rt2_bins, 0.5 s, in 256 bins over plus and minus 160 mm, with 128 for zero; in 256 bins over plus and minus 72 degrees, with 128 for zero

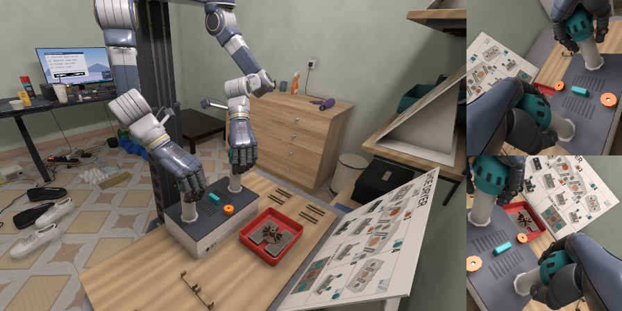R 478 -276 171, 2 1 -100, 91 42 3, 34, tips 16 22 124, 21 69 126, 3 72 126, -13 64 122, -28 66 109. L 479 -103 173, 2 -5 -100, -80 60 -4, 35, tips 14 -20 124, 21 -71 126, 3 -69 125, -12 -64 121, -28 -65 109. Base. Camera 864 -536 529, -59 65 -48, 73 69 4

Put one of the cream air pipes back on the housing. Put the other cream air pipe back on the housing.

0 128 128 128 128 128 128 0 128 102 127 127 154 127 128 155 127 128 158 128 129 155 124 128 128 128 128 128 128 0 129 153 127 128 103 127 129 99 128 128 98 128 128 99 123 128 128 128
